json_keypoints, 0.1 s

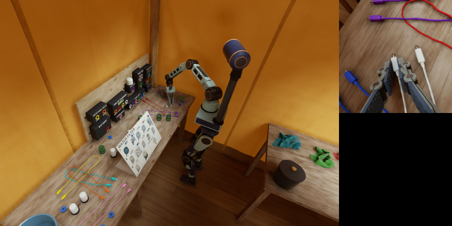R 444 -168 26, -37 41 -83, 75 66 0, 12. Base. Camera -83 1285 1271, 26 -70 -67, -90 -42 9
{"arm": {"points": [488.0, -217.8, 125.6, 432.1, -178.6, 25.6, 456.0, -157.6, 25.5]}, "base": [0.0, 0.0, 0.000]}

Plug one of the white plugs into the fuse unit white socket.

{"arm": {"points": [488.1, -217.7, 130.5, 436.7, -174.7, 30.5, 451.8, -161.5, 30.4]}, "base": [-0.1, -0.1, 0.000]}
